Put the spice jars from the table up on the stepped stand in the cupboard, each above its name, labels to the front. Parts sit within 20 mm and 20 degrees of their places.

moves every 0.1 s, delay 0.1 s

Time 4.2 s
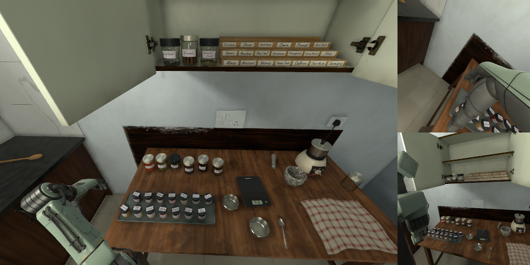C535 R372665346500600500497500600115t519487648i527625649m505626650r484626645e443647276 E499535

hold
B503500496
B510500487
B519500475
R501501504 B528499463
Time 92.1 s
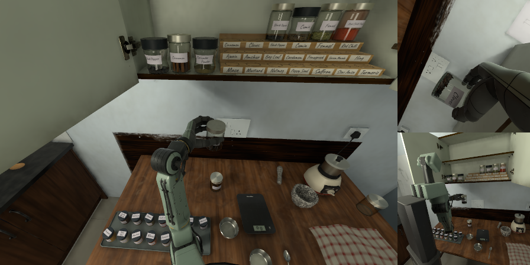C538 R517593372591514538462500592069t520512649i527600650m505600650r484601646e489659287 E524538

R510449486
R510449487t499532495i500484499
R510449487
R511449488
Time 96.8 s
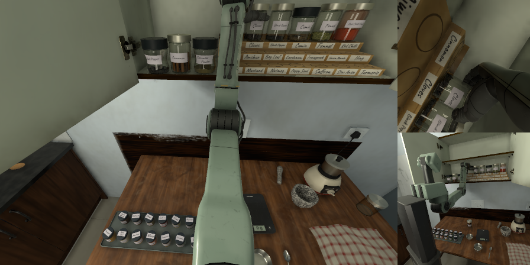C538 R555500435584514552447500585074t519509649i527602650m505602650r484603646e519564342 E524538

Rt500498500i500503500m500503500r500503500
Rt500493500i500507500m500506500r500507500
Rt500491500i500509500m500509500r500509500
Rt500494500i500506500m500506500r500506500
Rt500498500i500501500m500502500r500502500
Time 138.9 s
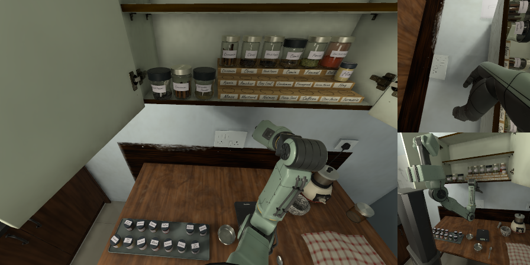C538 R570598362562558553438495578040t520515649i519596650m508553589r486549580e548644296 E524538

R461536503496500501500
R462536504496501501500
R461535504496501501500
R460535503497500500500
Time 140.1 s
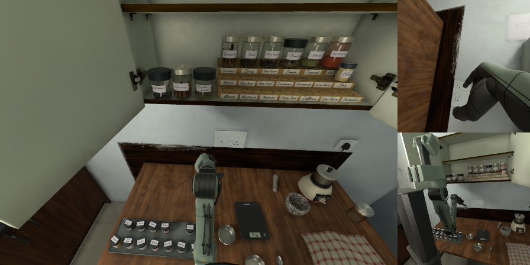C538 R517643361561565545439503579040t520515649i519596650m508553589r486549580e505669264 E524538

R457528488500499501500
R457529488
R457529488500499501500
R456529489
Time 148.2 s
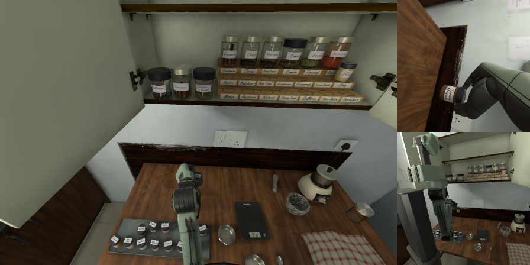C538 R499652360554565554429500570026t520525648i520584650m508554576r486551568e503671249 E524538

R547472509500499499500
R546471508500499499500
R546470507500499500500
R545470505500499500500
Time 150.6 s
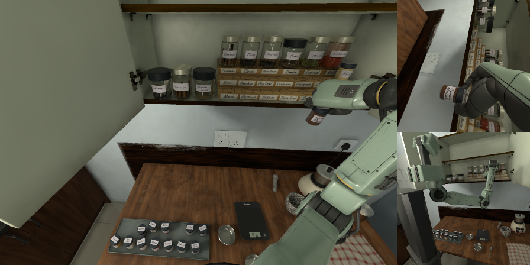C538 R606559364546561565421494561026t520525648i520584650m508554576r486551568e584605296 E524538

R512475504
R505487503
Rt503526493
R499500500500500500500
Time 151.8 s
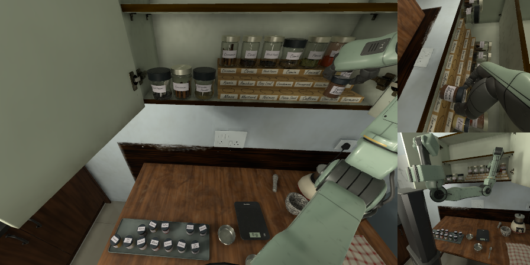C538 R617537375547562563421497561025t521525648i520585650m508554576r486551568e588578301 E524538

R516484544501501498500
R514490544
R511496539
R509499533501501499500
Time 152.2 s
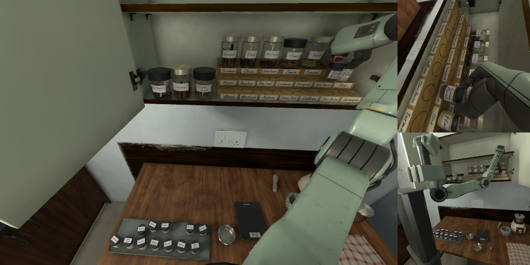C538 R624531394548562562421498562025t521525648i520585650m508554576r486551568e583562307 E524538

R507502528499501500500
R506503523498501500500
R503507515498500500500
R501510508
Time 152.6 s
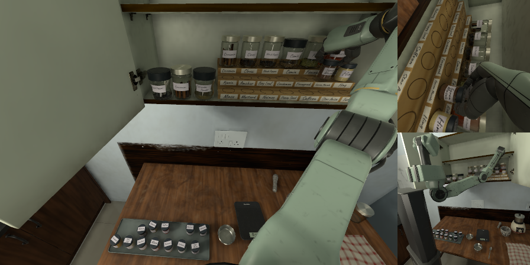C538 R626533405548564560422500562025t521525648i520585650m508554576r486551568e578549309 E524538

R501507503
hold
hold
hold
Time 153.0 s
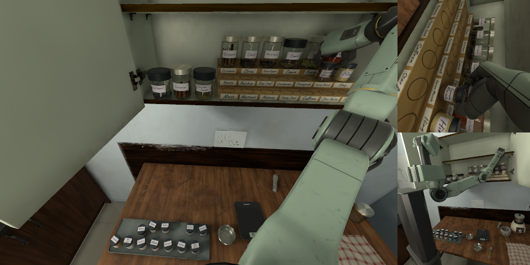C538 R627535406548564560422500562025t521525648i520585650m508554576r486551568e578549310 E524538

Rt501520496i502480495
Rt500507499i500493499
Rt500499500i501500500
Ri500501500
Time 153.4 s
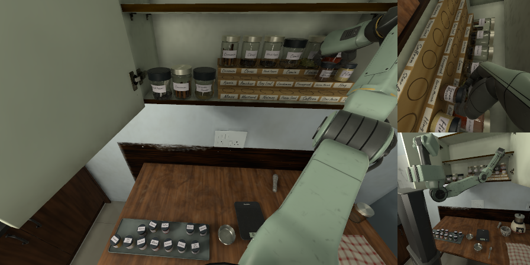C538 R627535406548564560422500562027t521524648i520585650m508554576r486551568e578550310 E524538

R500500500
Rt500499500i500501500
Rt500497500i500502500
Rt500493500i501507500m500499504r500499503
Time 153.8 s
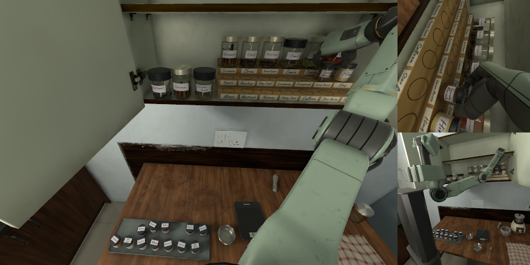C538 R627535407548564560422500562029t520522648i520588650m508554576r486551568e578550310 E524538

Rt499492500i500509500m500498508r500497507
Rt499495500m500498509r500497508
Rm500499508r500498507
Rm499500506r500500505
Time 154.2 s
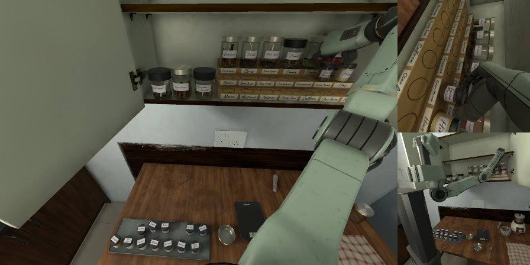C538 R627535407548564560422500562040t520515648i520596650m508552584r487548575e578550310 E524538

hold
Rr500500502
hold
Rm500500501
hold
R499500499
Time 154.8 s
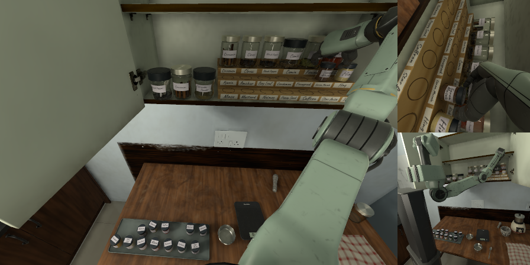C538 R627535407548564560422500562040t520515648i520597650m507552589r487548579e578550310 E524538

R495500494
R490501488
R486503482
R483504478
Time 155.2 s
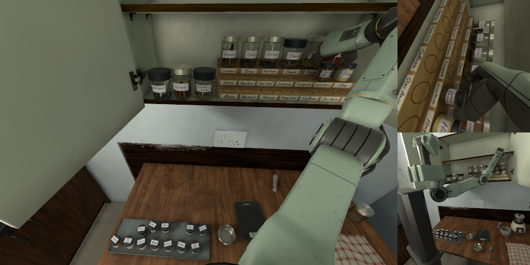C538 R624535403548564560422500562040t519515648i520597650m507552590r487548579e579555311 E524538

R481507475501499501500
R478510473
R477513473501499502500
R476515471502499502500
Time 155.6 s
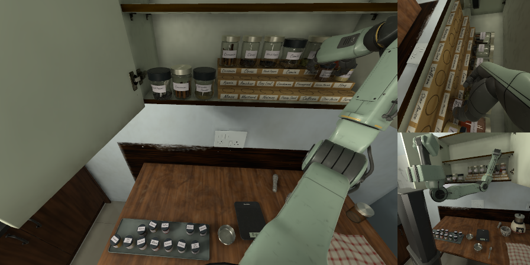C538 R615539392547563562421498562040t519515648i520597650m507552590r487548579e581570310 E524538

R475518469502498502500
R473521467502498502500
R470525467502498503500
R469529468503498503500
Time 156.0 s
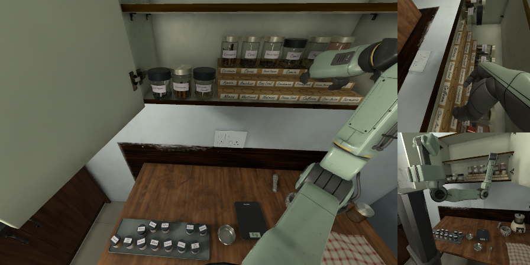C538 R603547378545561565420494560040t519515648i520597650m507552590r487548579e582588306 E524538

R469532472503498502500
R469534477502499502500
R470536483501499502500
R470539488
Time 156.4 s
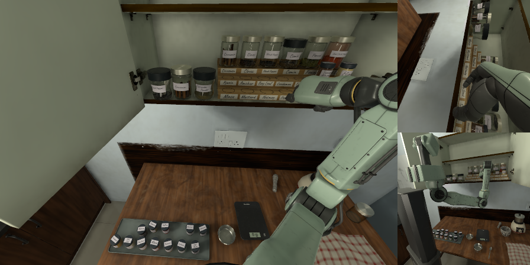C538 R590561367543559569420489559040t519515648i520597650m507552590r487548579e579608300 E524538

R468541492
R467542496499500501500
R467542498
R466542499498500501500
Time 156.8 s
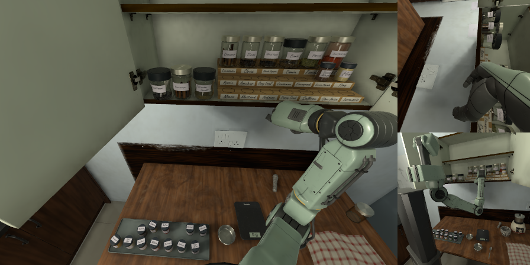C538 R576579363542559569420488559040t519515648i520597650m507552590r487548579e568626297 E524538

R466541499497500501500
R466540499497500500500
R465540500496500500500
R464539500495501501500
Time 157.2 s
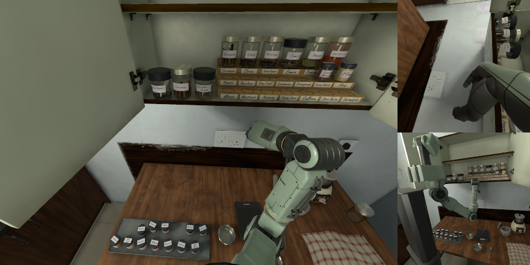C538 R561597363542561567420490560040t519515648i520597650m507552590r487548579e553642294 E524538

R464539500495501501500
R464539500496500501500
R464538500496500501500
R464537500496500501500
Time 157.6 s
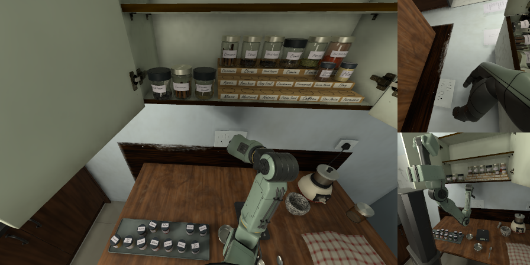C538 R545615363542566562421493561040t519515648i520597650m507552590r487548579e535655288 E524538

R463537500496500500500
R462537499497500500500
R462536498498500501500
R461536497498500501500
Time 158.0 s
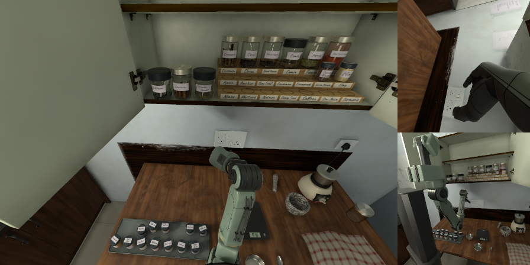C538 R529631362542570558421496562040t519515648i520597650m507552590r487548579e519664277 E524538

R461535495498501500500
R460534493
R458532491500501501500
R458530489500501501500
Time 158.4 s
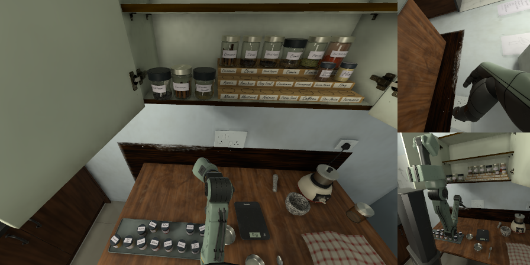C538 R511647360543571555423498563040t519515648i520597650m507552590r487548579e508669260 E524538

R457529486501501500500
R458527484
R460524483501501500500
R461523483501501500500
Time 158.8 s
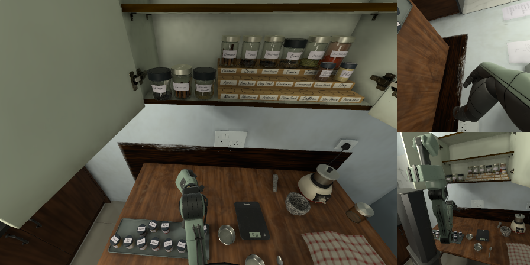C538 R493659353545570555424498565040t519515648i520597650m507552590r487548579e505671242 E524538

R461523483502501500500
R462522484
R462522484501501501500
R461523484501501501500
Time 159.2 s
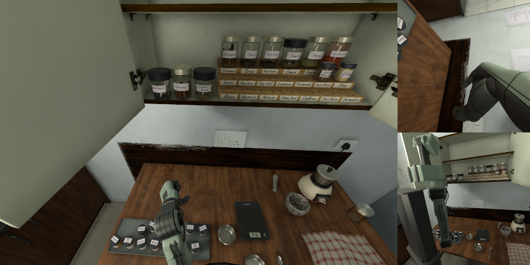C538 R476669346547569556426497567040t519515648i520597650m507552590r487548579e510671233 E524538

R459524483501501500500
R457525483501501500500
R456526483501501500500
R456526484501501500500
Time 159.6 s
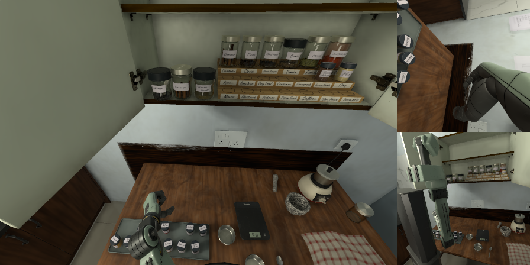C538 R458679338548568556427495569040t519515648i520597650m507552590r487548579e513671233 E524538

R456526484501501500500
R457526484501502501500
R457527485
R456527486500501500500
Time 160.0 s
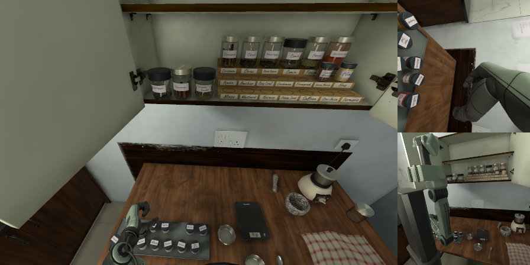C538 R438691331550566556429494571040t519515648i520597650m507552590r487548579e508671239 E524538

R456527486500501500500
R456527486501501501500
R457527487501501501500
R458528487500501500500
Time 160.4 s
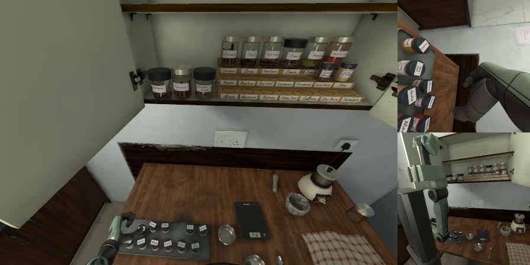C538 R419703325551565556431492572040t519515648i520597650m507552590r487548579e496671244 E524538

R459528488500501500500
R459527489500501501500
R462525490500501501500
R466524491500501501500
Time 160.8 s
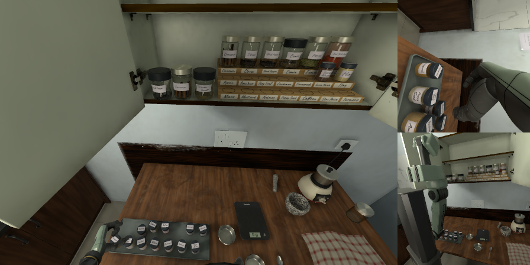C538 R401715320553564556433492574040t519515648i520597650m507552590r487548579e479668248 E524538

R470522492500501501500
R474520493
R480515494
R490508497
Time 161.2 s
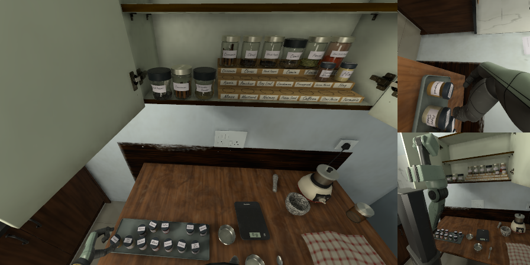C538 R388724316554563555434491575040t519515648i520597650m507552590r487548579e462661249 E524538

hold
hold
hold
R500500500
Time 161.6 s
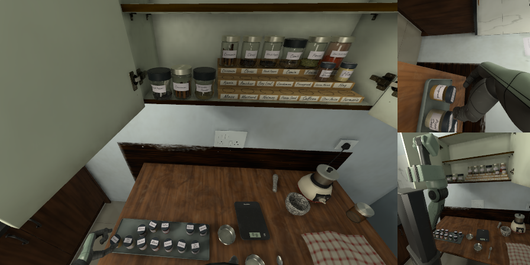C538 R387726316553564555434491574040t519515648i520597650m507552590r487548579e458660249 E524538

R499502500
R500506500
R501511500
R500515500
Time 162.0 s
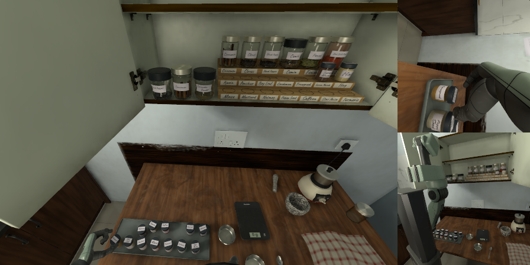C538 R387727316553564555434491574040t519515648i520597650m507552590r487548579e458659249 E524538

R500516500
R500514500
R500510500
hold
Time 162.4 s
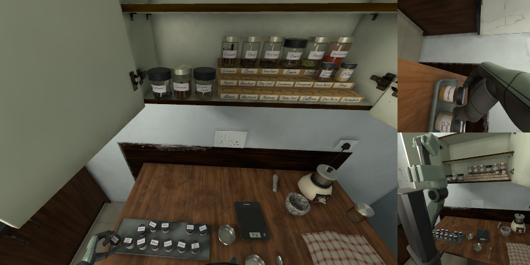C538 R387734316553564555434491574040t519515648i520597650m507552590r487548579e454657250 E524538

hold
Rt500501500i500499500
Rt500504500i500496500
Rt500508500i500493500
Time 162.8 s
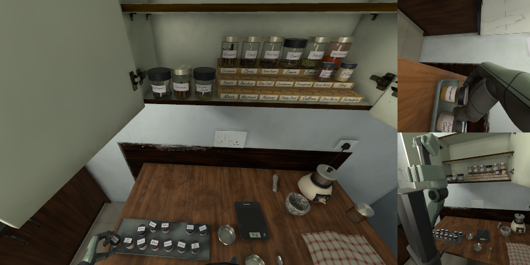C538 R387734316553564555434491574040t519515648i520596650m507552590r487548579e453657250 E524538

Rt500510500i500490500
Rt500501500i500498500
Rt501511499i501488498m500500498r500500499
Rt502526494i503474493m501500496r500500497
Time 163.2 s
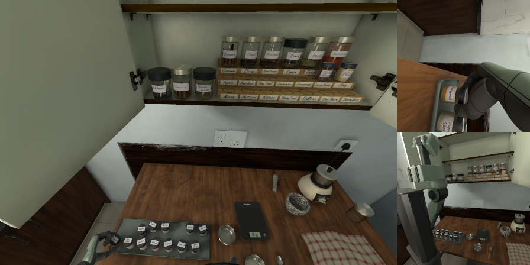C538 R387735316553564555434491574029t520522648i520589650m508552590r487548579e454657250 E524538

Rt504540488i506461487r500500496
Rt504539487i506463487m500500496
Rt504540487i506461486m500500496r500500497
Ri504462486m500500496r500500497
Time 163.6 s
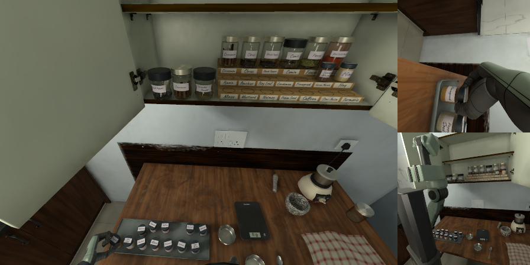C538 R387734316553564555434491574023t520526648i522585650m508552585r487548575e454657250 E524538

Rt504538487i505463487m500500496r500500497
Rt503534490i504468490m500500496r500501497
Rt504530492i500471491m500500496r500501497
R500494500t504528492i504473492r500501497
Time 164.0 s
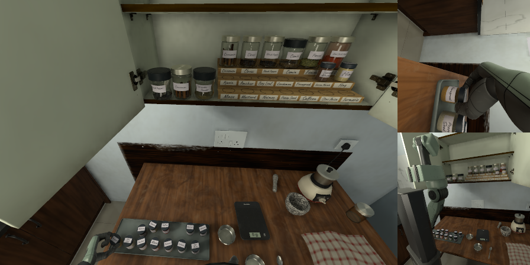C538 R387735316553564555434491574024t519526648i520585649m508552579r487549571e454657250 E524538

R500486500t504525494i504476494m500501498r500501497
R501476502t502522495i503479495r500501498
R503466504500499500500t502521496i503480496m500502498r500502499
R508463507500498500500i502481496r500502499
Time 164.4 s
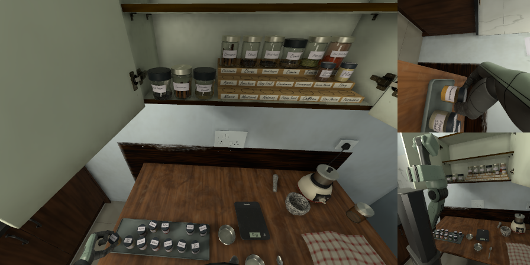C538 R387727317553564555433491574025t520525649i520585649m508553577r487550568e458659250 E524538

R514464509501498500500t501522495i503479495
R520466511501498500500i503480495
R526469512501497499500t501520495i503481495
R532470513501497499500
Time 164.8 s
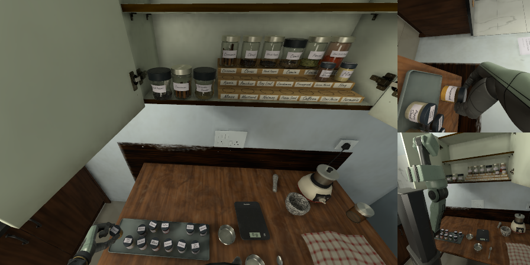C538 R394711321550565557431491572025t520525649i520586650m508554575r486552567e470665249 E524538

R538471514501497499500
R542471515501497499500t501525493i503477494
R543473515500496499500t502528492i504475493
R544474516500496499500t502529492i504474493
